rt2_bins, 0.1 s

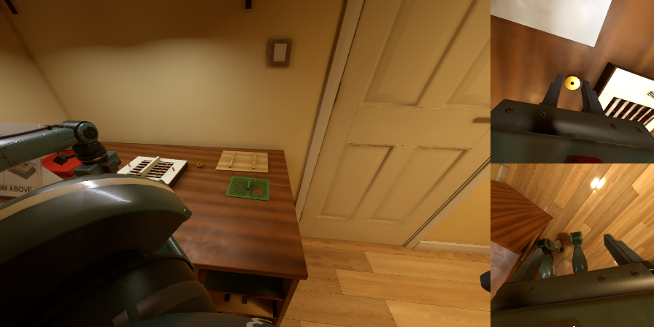R 384 -162 167, 0 0 -100, 0 -100 0, 110. L 66 674 26, 0 0 -100, 74 67 0, 36. Base. Head 45 34. Camera 92 63 413, 59 58 -56, 71 -71 0

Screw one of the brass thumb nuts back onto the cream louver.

0 128 128 128 128 128 128 0 128 128 127 128 128 128 171 128 128 128 128 128
